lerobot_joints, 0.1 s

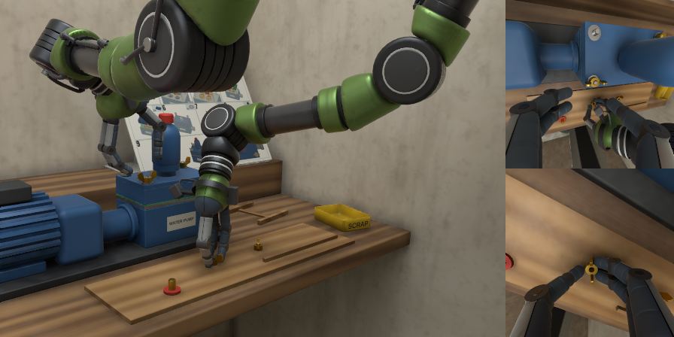R joints -22 19 57 39 -86 74, 489 23 26, 0 0 -100, 53 -85 0, 14, tips 0 -16 145, 12 15 147, -12 15 147. L joints 1 26 70 58 -98 92, 613 95 193, -2 -31 -95, -8 -95 31, 49, tips 0 34 146, 12 -33 146, -12 -33 146. Torso joints 729. Base. Camera -200 574 375, 71 -67 -21, -68 -73 3
{"right_j1.pos": -22.5, "right_j2.pos": 18.9, "right_j3.pos": 57.2, "right_j4.pos": 39.4, "right_j5.pos": -85.6, "right_j6.pos": 73.7, "right_grip.pos": 11, "right_thumb_x.pos": 0.0, "right_thumb_y.pos": -16.4, "right_thumb_z.pos": 145.4, "right_index_x.pos": 11.5, "right_index_y.pos": 15.0, "right_index_z.pos": 146.6, "right_middle_x.pos": -11.5, "right_middle_y.pos": 15.0, "right_middle_z.pos": 146.7, "left_j1.pos": 1.0, "left_j2.pos": 25.6, "left_j3.pos": 70.0, "left_j4.pos": 58.3, "left_j5.pos": -97.7, "left_j6.pos": 91.6, "left_grip.pos": 39, "left_thumb_x.pos": 0.0, "left_thumb_y.pos": 33.7, "left_thumb_z.pos": 145.6, "left_index_x.pos": 11.5, "left_index_y.pos": -32.8, "left_index_z.pos": 146.3, "left_middle_x.pos": -11.5, "left_middle_y.pos": -32.9, "left_middle_z.pos": 146.4, "t1.pos": 729.2, "forward.pos": 0.0, "left.pos": 0.0, "turn_left.pos": 0.0}

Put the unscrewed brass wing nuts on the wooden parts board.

{"right_j1.pos": -22.0, "right_j2.pos": 16.7, "right_j3.pos": 64.5, "right_j4.pos": 39.5, "right_j5.pos": -88.8, "right_j6.pos": 77.1, "right_grip.pos": 31, "right_thumb_x.pos": 0.0, "right_thumb_y.pos": -32.4, "right_thumb_z.pos": 145.4, "right_index_x.pos": 11.5, "right_index_y.pos": 31.0, "right_index_z.pos": 146.6, "right_middle_x.pos": -11.5, "right_middle_y.pos": 31.0, "right_middle_z.pos": 146.7, "left_j1.pos": 1.0, "left_j2.pos": 25.6, "left_j3.pos": 70.2, "left_j4.pos": 58.3, "left_j5.pos": -97.7, "left_j6.pos": 91.6, "left_grip.pos": 39, "left_thumb_x.pos": 0.0, "left_thumb_y.pos": 33.7, "left_thumb_z.pos": 145.5, "left_index_x.pos": 11.5, "left_index_y.pos": -32.9, "left_index_z.pos": 146.0, "left_middle_x.pos": -11.5, "left_middle_y.pos": -33.0, "left_middle_z.pos": 146.2, "t1.pos": 729.3, "forward.pos": 0.0, "left.pos": 0.2, "turn_left.pos": 0.0}
